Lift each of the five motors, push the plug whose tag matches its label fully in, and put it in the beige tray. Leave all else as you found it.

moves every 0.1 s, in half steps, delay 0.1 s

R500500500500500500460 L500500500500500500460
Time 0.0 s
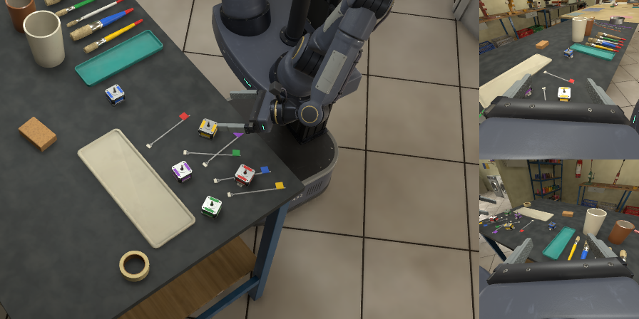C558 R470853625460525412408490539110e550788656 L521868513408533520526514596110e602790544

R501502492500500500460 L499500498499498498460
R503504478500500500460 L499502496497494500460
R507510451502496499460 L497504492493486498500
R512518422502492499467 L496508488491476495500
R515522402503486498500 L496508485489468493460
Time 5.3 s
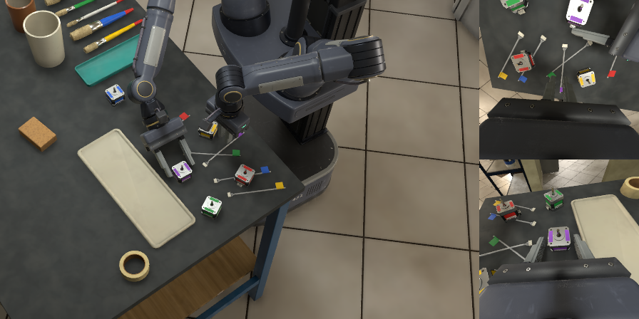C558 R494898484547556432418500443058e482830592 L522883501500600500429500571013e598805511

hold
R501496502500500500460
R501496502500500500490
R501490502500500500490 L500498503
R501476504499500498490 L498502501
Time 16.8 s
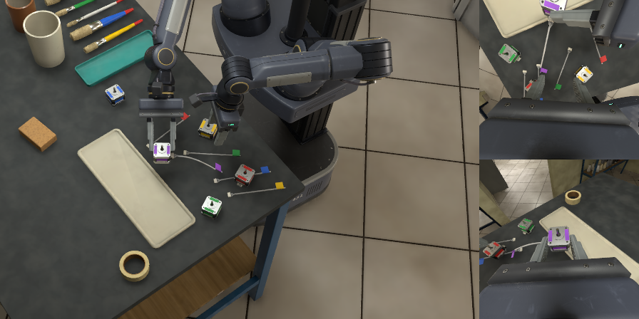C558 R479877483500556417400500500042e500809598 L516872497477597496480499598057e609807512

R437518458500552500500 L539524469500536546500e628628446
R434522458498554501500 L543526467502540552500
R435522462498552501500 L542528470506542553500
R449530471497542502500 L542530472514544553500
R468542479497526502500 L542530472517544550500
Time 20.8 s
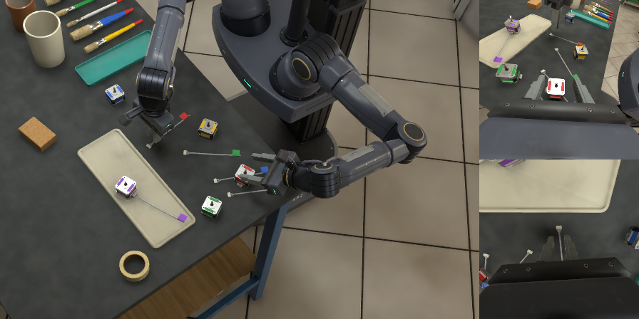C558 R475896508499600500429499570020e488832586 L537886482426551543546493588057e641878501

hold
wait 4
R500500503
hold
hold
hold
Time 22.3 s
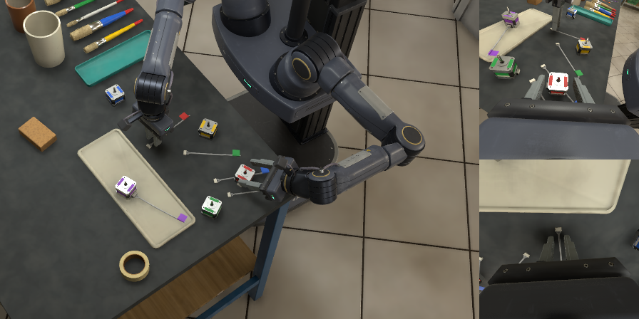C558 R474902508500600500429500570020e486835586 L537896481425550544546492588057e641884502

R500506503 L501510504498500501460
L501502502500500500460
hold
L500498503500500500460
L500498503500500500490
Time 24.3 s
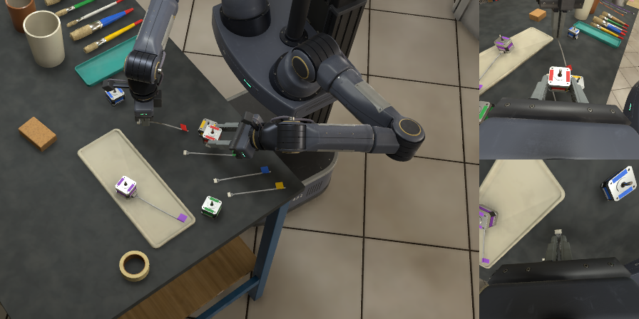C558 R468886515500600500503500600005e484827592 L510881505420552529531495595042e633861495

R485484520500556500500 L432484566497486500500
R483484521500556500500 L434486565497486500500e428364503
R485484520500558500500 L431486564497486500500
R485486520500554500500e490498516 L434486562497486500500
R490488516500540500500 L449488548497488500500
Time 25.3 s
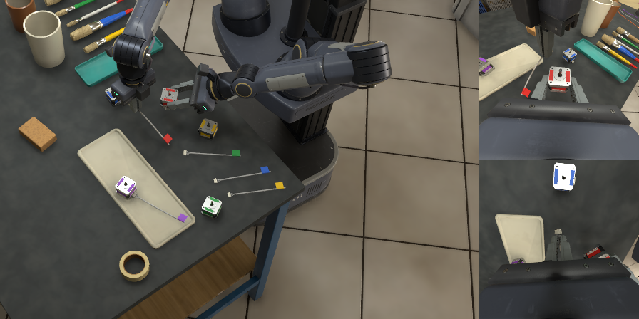C558 R462881521500600500570500571005e482823598 L484877529417555512513497599042e597803513

R496494508500518500500 L479492522498494501500
R496494508500516500500 L480490520498494501500
R496496508500516500500 L480490520498496501500
R496494508500516500500 L482492519500496500500
R498496507500516500500 L482494519500496500500
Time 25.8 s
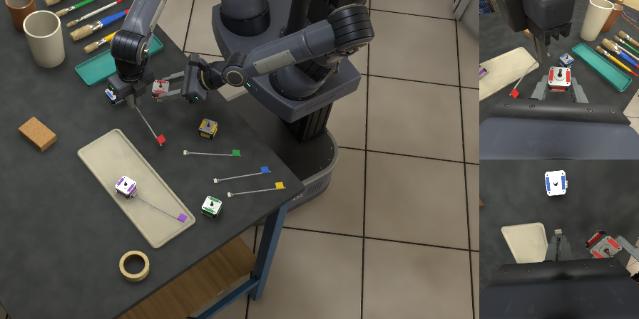C558 R460880523500600500581500559005e482822599 L478876534417555508509498600042e587794526

R497494510500518500500 L480494520497496500500
R497494510500520500500 L477494526497494500500
R494492512500524500500 L472492532497494500500
R494492512498526501500 L469492535500494500500
R494492512498526501500 L467492533500494500500
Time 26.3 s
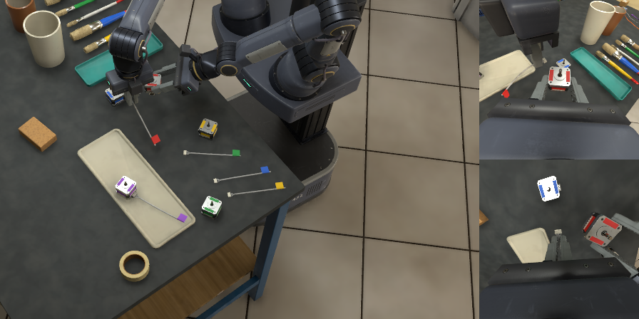C558 R459879525500600500590500543005e482820600 L472875539417555504504499600042e579790535

R495494514500530500500 L464492536499492498500
R494492518500538500500 L458490543497492500500
R493490523500542500500 L454488549497492500500
R492490529500538500500 L461488544
R495494532500528500500 L469488535
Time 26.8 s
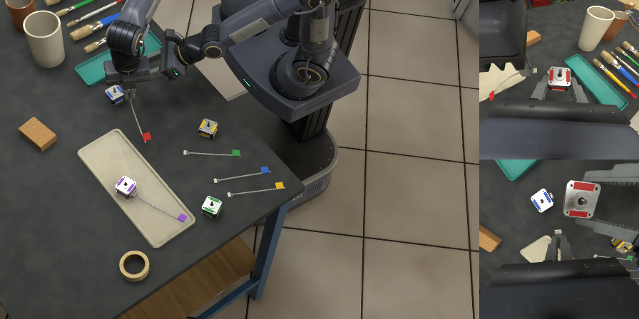C558 R457877529500600500599500513005e482817604 L461873549417556498497500600042e567788555

R497496528500514500500 L479494522500498503500
R499498524500506500500 L487496515
R501498514
hold
hold
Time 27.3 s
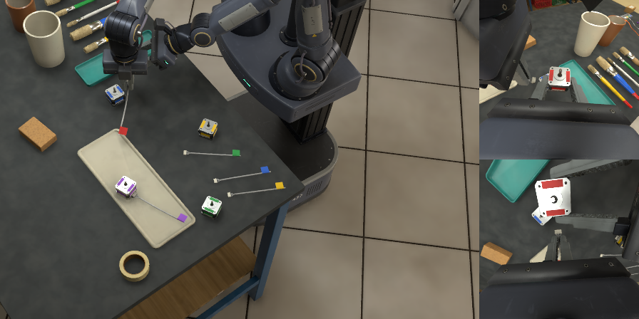C558 R456877535500600500600500503005e481814609 L457872553417556497496500600042e565788560

hold
hold
hold
hold
hold
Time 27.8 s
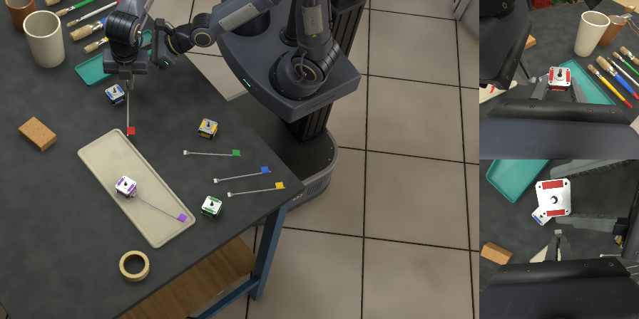C558 R456877534500600500600500503005e481814609 L457872553417556497496500600042e565788560

R503498500 L503496500
hold
hold
hold
R503498510499502498500 L501498502
R502498519
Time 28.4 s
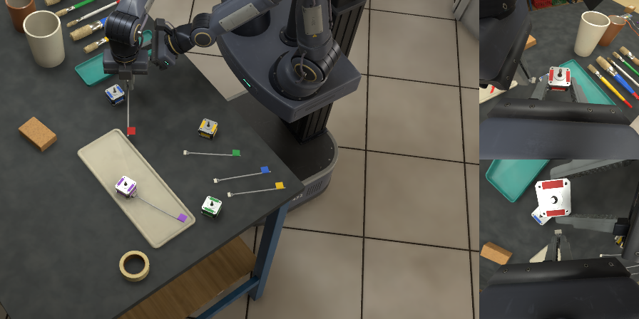C558 R456877534500600500600500503005e481814609 L457872553417556497496500600042e565788560

R501498524497502500500
R502498522
R502498519
R501498512
hold
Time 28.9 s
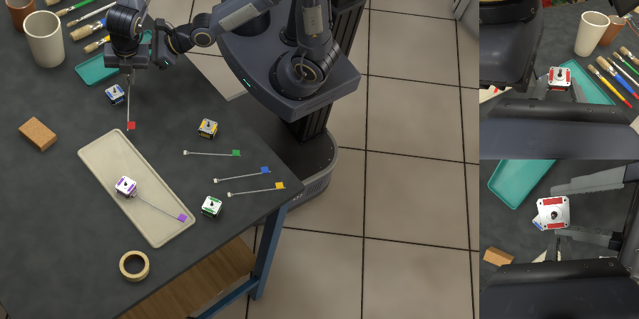C558 R456877539500600499600500502005e481811614 L457872553417556497496500600042e565788560

hold
hold
hold
hold
hold
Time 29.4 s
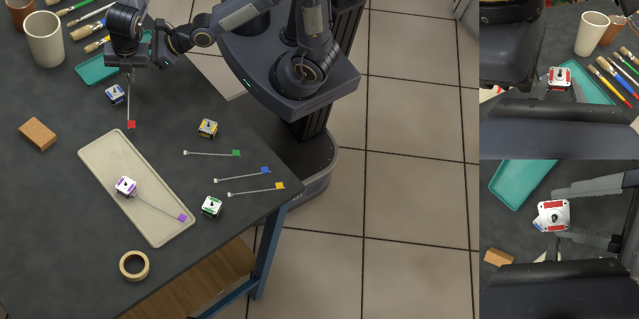C558 R456877540500600499600500502005e481811614 L457872553417556497496500600042e565788560

R501498504
R501498507500498500500
R500498510
R500500510 L503498500500500500500
R500500513
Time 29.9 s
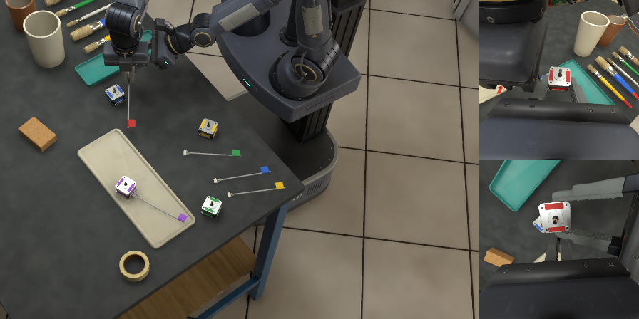C558 R456877541500600498600500503005e480810616 L457872553417556497497500600042e565788559

R500500516503502500500
R501498517
R499500518504502499500
R499500521
R499502521506502501500
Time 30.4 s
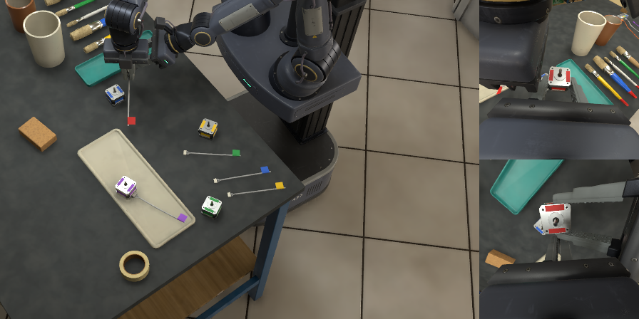C558 R456877543501600498600499502005e480809618 L457872555417556499498499600042e565788558

R499500524
R499500524508502501500
R499500524
R499502524
R499502521507502499500
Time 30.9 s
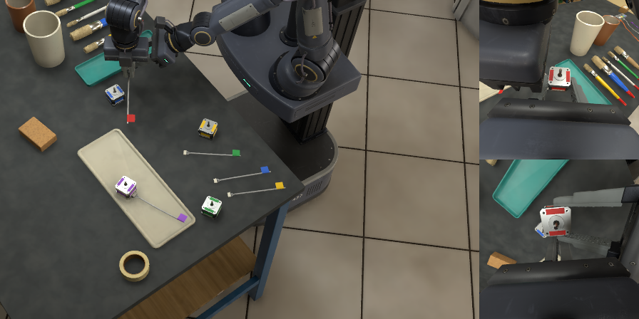C558 R456876545500600499600500501005e481808619 L457872556417556501499498600042e565788558

hold
R499502518
hold
hold
R498502517
R501500507506500501500
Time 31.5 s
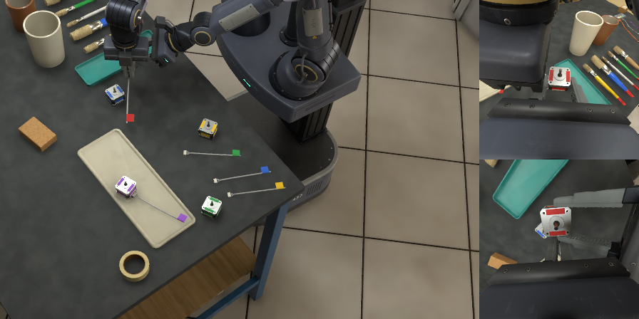C558 R456877545500600499600500501005e481808619 L457872556417556501499498600042e565788557

R501500494503498500500
R503500488
R502500486502498499515
R503498490500498500500
hold
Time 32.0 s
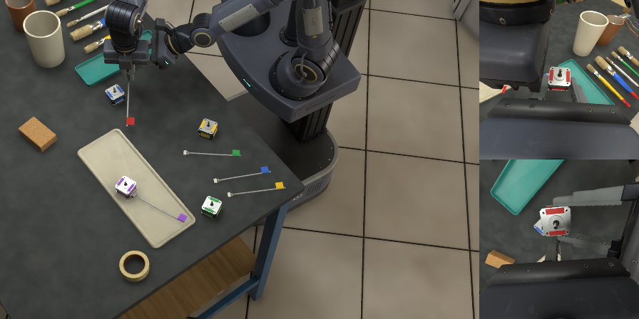C558 R456877542501600499600499502005e480810616 L457872553417556497496500600042e565788559

hold
hold
hold
R504496499
R504484492
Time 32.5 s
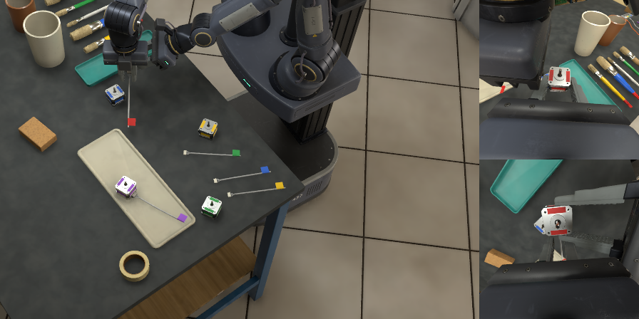C558 R456877541501600499600499503020e480810616 L457872553417556497496500600042e565788560

R503468485500498500500
R503448478500484500500
R494438477500466500500
R480438488500446500500
R465448507500434500500
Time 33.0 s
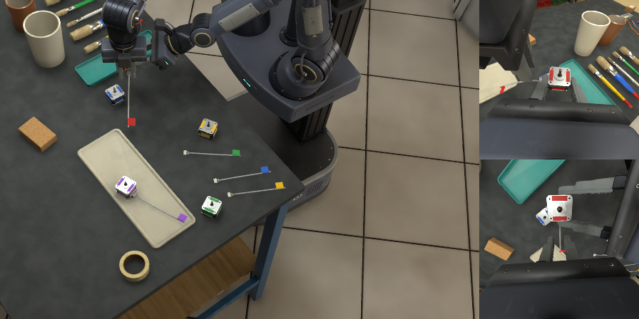C558 R455866537501600499598499519020e481813610 L457872553417556497496500600042e565788559

R451468528501426502500 L499498493
R446492542500426500500 L495500481500496500500
R447516546500424500500 L489506450500484500500e475506520
R452534543498424501500 L484512421500470500500e458512550
R460548536498424501500 L478516398498456501500e439522578
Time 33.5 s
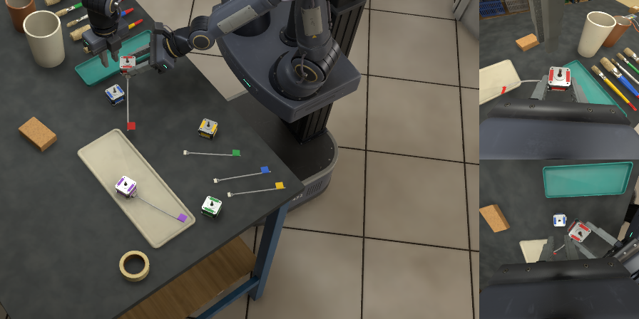C558 R442863545501600500566499575020e475816615 L455873546418556491489500599042e560789563

R466556532501426502500 L478516385498446501500e423536593
R473560527501428502500 L479514379498442501500e412548592
R479558522498434501500 L481514378498442501500e407558573
R485550517498452501500 L482516380498440501500
R490542513500472500500 L482518380498440501500e408570522
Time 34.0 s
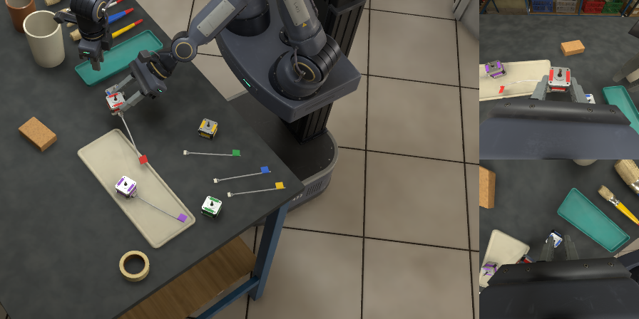C558 R434878552500600500510500599020e468819622 L449878516431556454445500583042e539801581

R495524507500488500500 L484520383500442503500
R498510501 L488524390500446503500e423560466
L493538419500462500500e436552464
L495550448500478500500e448546469
L498560478e460542488
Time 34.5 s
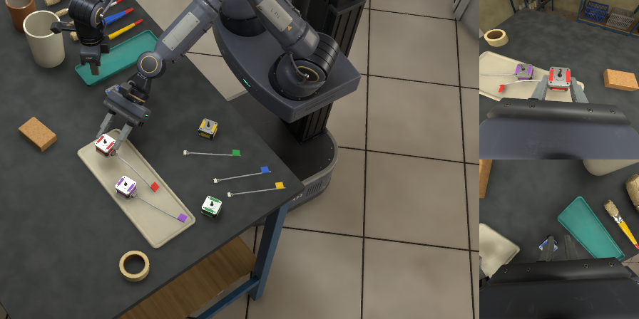C558 R433883553500600500502500600020e467821623 L445886490456556430415500553042e521815576

L502558493498498501500e466542502
L503544500e476534508
L503524500500500500511e484522505
L503508500e493510501
Le496504498
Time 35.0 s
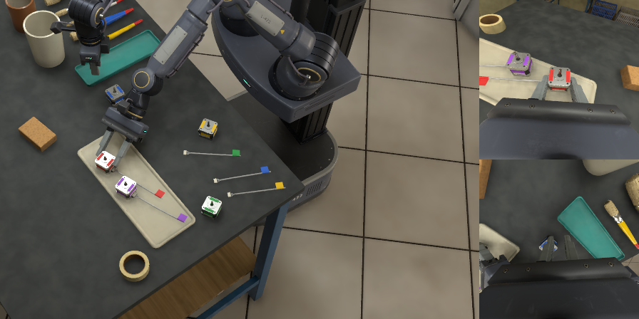C558 R433882553500600500502500600020e467820623 L445897488457556429414500551042e516822577

hold
hold
hold
hold
hold
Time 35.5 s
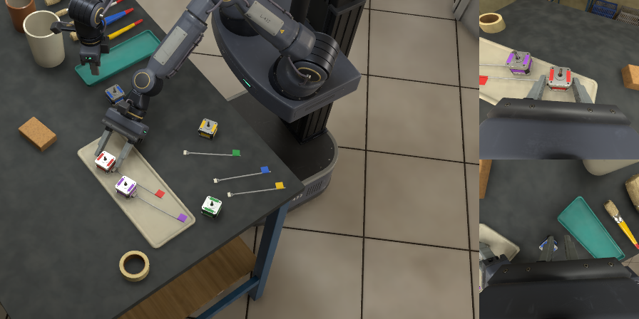C558 R433883553500600500502500600020e467820623 L445898488457556429414500551053e516822577

R512500493 L503484500
R526502485 L504468499
R547506469 L510454497
R564510455 L521448491500506500504
R577512442 L546458477500522500500
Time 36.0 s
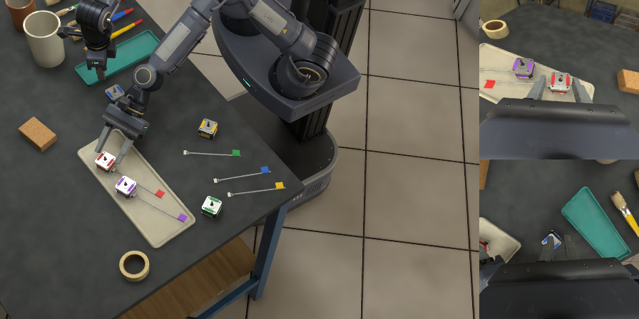C558 R441884547500600500502500600020e469820620 L447890488456556429415500552053e521815574

R582514439 L570476463500538500500
R585514436 L588490457500552500500
R583516437 L592496458500560500500
R583514437 L595500459500562500500
R584514439 L595500459500564500500
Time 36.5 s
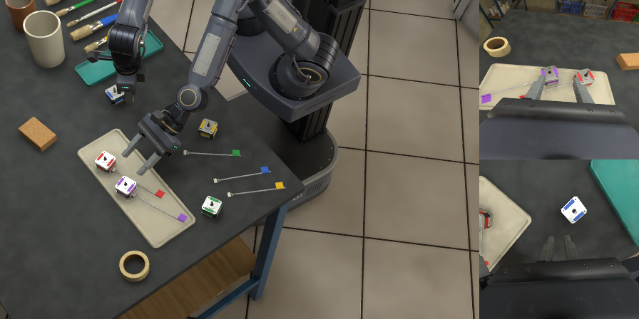C558 R461888531500600500502500600020e475821608 L467887478431556455446500584057e529806563

R584514439 L595500459500564500500
R584514439 L598498459500564500500
R583516437 L600498459500566500500
R580514440 L600498462500564500500e529534375
R583514440 L602498461500564500500e523550380
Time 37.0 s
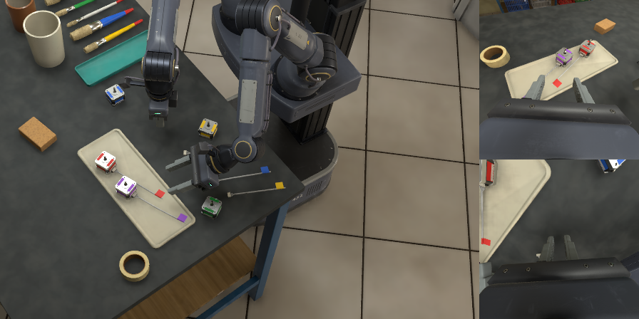C558 R483892515500600501502499600020e484826593 L492887467417556498499501600057e539806531

R581514441 L602500461502564499500e523560383
R572512449 L594500464502552499500e525556399
R559510459 L582500469500538500500
R543506471 L560498479500524500500
R528504483 L536498487
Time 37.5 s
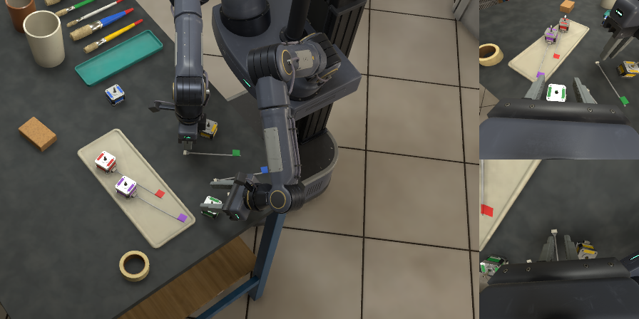C558 R500895502500600501502499600020e496833580 L514887458424556532538500592057e546818509

R512502493 L516496495
hold
R500498503
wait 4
R499498506 L500498503
hold
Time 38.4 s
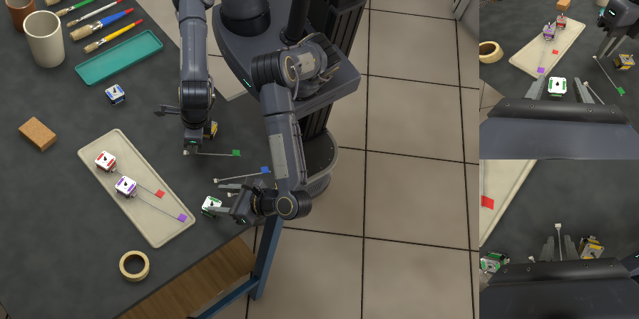C558 R501896501500600500502500600020e498834579 L516887457424556533539500592057e547819507

hold
L500498503
hold
R501500502 L500500503
R500508500 L497512502498502501500
R500518500 L496526501
R498530501500498503500 L497542502
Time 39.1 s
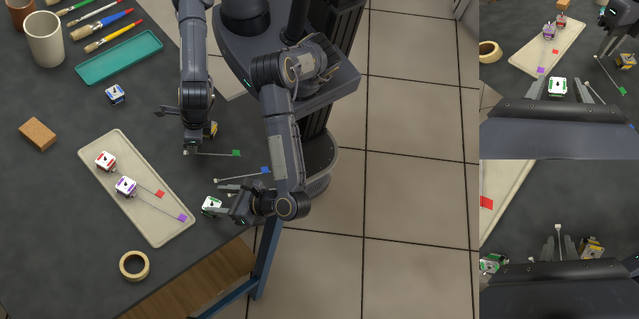C558 R501898501500600500502500600020e497834579 L515890457424556533540500592057e546820506

R500534503 L500548503e486534483
R501526502 L501538502
R500516503499500498480 L500524503500500500460
L500508503500500500460
R501500504 L501502504500500500460
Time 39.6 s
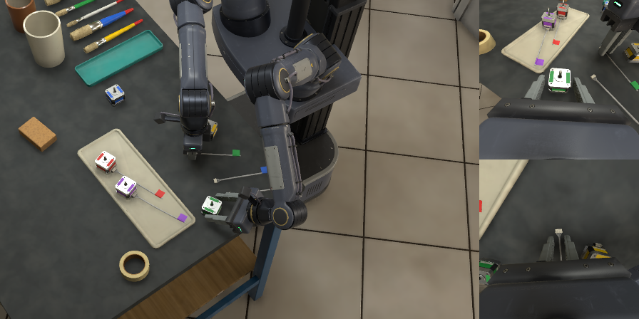C558 R501904501500600500501500600020e496836579 L515898457424556533540500592057e544825504

hold
L501498502500500500460
L501498502500500500490
R500496503 L500496503500500500490
R500484503 L501488504500500500490
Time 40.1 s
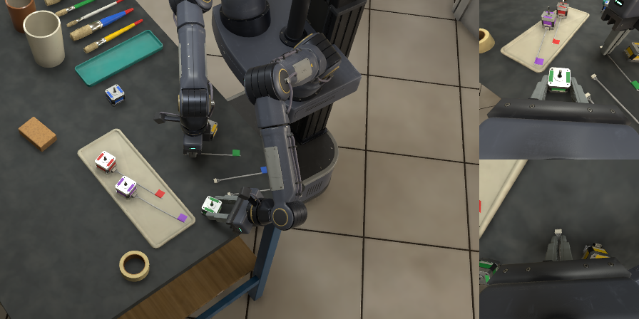C558 R501904501500600500501500600005e496836579 L515898457424556533540500592042e544825504

R501470502 L501474504
R502452503500496500500 L500456503
R502442506500490500500 L498442507
R500442510500476500500e512478506 L488440520498504501500
R498450514500464500500 L475446540498506501500e493466536
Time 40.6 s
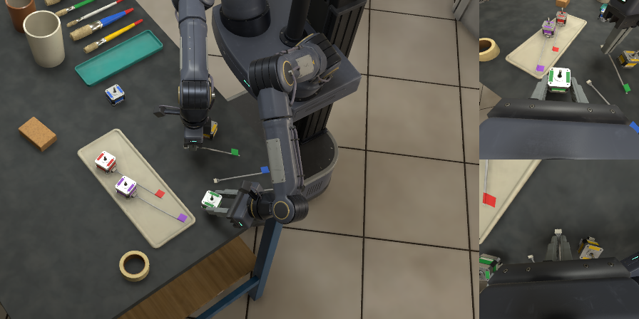C558 R501893501500600500493500600005e498833580 L514888459424556533541500591042e546819508

R497456522500454500500 L457456559501508502500e483466546
R498460530500448500500 L450464572501508502500e484464554
R497462538500446500500 L446470578500510500500
R495466542500446500500 L446472578500510500500
R496472546500446500500 L444472577500512500500
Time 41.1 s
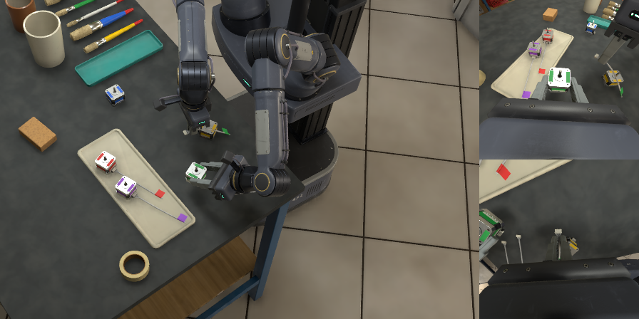C558 R500883509500600500449500586005e494825587 L501880476427556539548500588042e543809522

R494476548500448500500 L446472578500512500500e491476553
R492478545500452500500 L448472576500510500500e489478551
R487478535500456500500 L450474572501510502500e493480549
R484482518500468500500 L458476560
R480488500502478499500 L467482549500506500500
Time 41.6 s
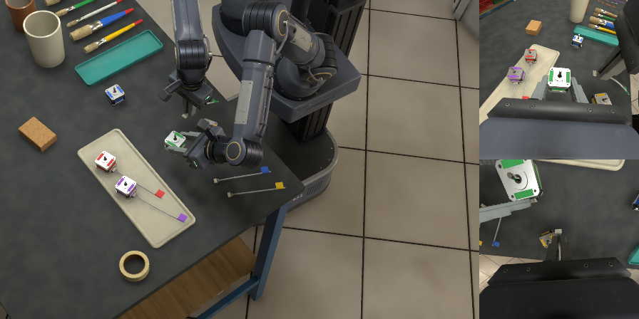C558 R497877517500600500419500559005e488820596 L488874494431556546555500583042e541803535

R481494489 L477486533
R487498487500496500500 L486490521
R494498492 L494494512
hold
hold
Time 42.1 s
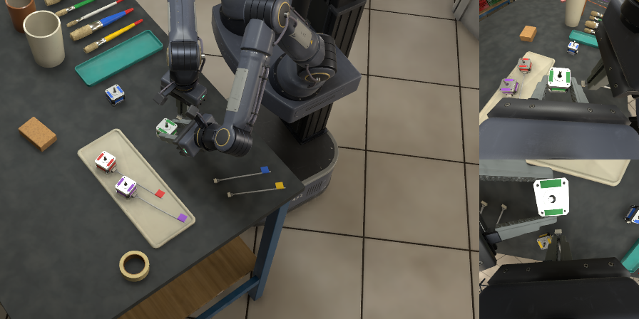C558 R494877515500600500417500555005e489822593 L484872499431556547556500583042e542801538

R500498503
hold
hold
hold
hold
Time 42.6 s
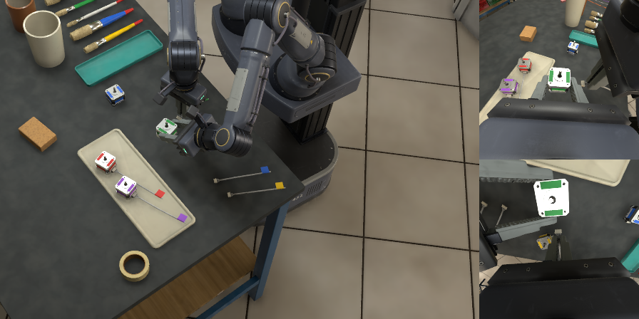C558 R494877515500600500417500555005e488822593 L484872499431556547556500583042e542801538

R498498494
R495500487
R492500483
R490500485
R491498489
R495498494
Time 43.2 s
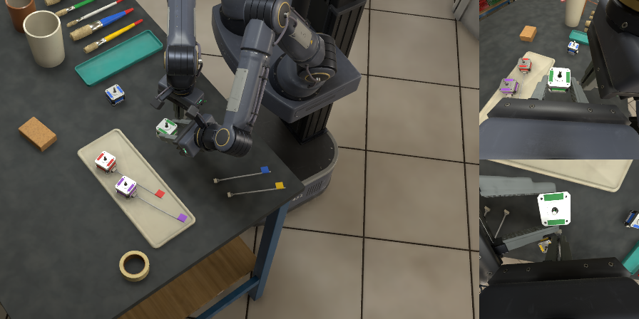C558 R492877511500600500417500555005e491825589 L484872499431556547556500583042e542801538

hold
R500498503
R500498503
hold
hold
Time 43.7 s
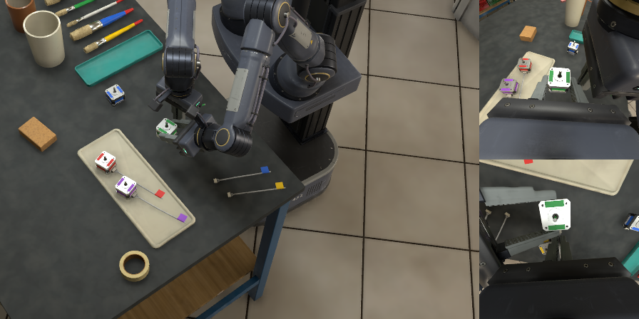C558 R491877510500600500417500555005e491826588 L484872499431556547556500583042e542801538

hold
R501498502
R500498500502500499500
R498498497
R495498494
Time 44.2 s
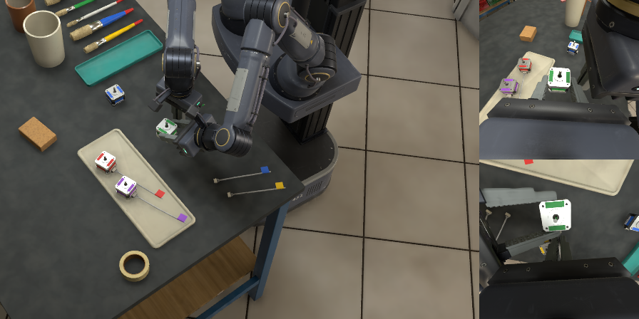C558 R491877510501600501417500555005e492827587 L484872498431556546556500583042e542801538

R492500493498500501500
R491500492497498502500
R490498490
R489498489
R487500487495500504500
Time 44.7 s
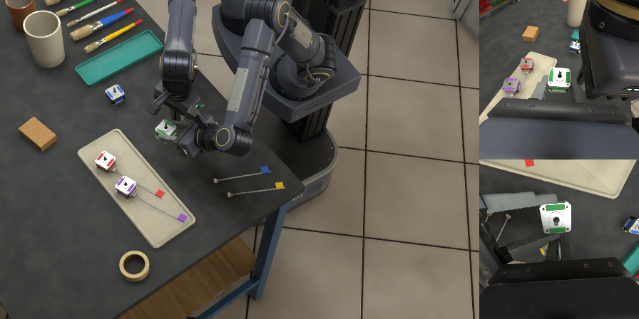C558 R490877508501600502416500554005e493829584 L484872497430556545555502584042e542801538

R486500488
R486500488495500504500
R485498487494500505500
R486498485
R485498487492500503500
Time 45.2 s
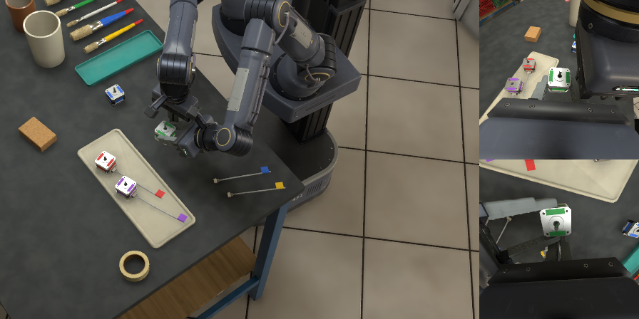C558 R489877506500600502415499553005e495831582 L483872496429556543554504584042e542801538

hold
R486498488
hold
R487496490492502506500
hold
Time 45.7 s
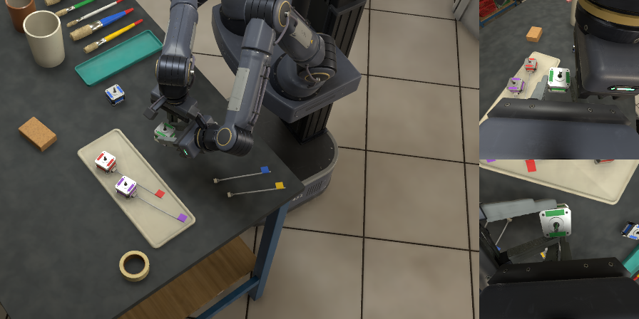C558 R489877506501600502415500553005e495832582 L483872496429556542553504585042e542801538

hold
hold
R488496491
R494496499492502503500
R502496509494504502500
